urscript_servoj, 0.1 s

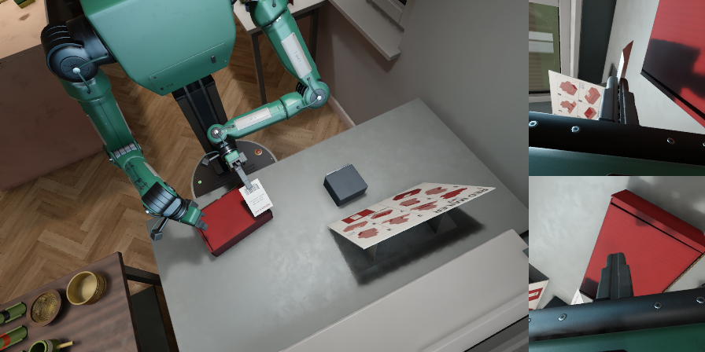R joints -1 13 -10 120 22 -97 69, 466 -196 174, 27 22 -94, -72 -60 -35, 0. L joints 27 18 -97 110 -45 -99 5, 408 0 171, 94 5 -34, -34 -2 -94, 0. Torso joints 817. Base. Camera 829 -61 1049, -43 13 -89, 47 88 -10
servoj([-0.0248, 0.2233, -0.1728, 2.1016, 0.3789, -1.6961, 1.2001]) # right
rq_move(255) # right
servoj([0.4790, 0.3203, -1.6965, 1.9137, -0.7769, -1.7207, 0.0863]) # left
rq_move(255) # left
set_torso([0.817])
set_base([0.000, 0.000, 0.0000])

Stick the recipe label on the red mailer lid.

servoj([-0.0248, 0.2234, -0.1723, 2.1017, 0.3800, -1.6957, 1.1997]) # right
servoj([0.4539, 0.1517, -1.6906, 1.7666, -0.7809, -1.7529, 0.0751]) # left
set_base([0.000, 0.000, -0.0002])
